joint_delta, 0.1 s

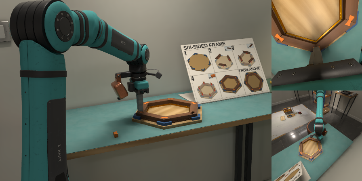R joints 29 5 105 0 69 -132, 616 -301 53, 0 0 -100, -97 -22 0, 0. Camera -580 -197 455, 96 -7 -26, -9 -99 -6

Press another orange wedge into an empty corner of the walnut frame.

R500502506500493500500
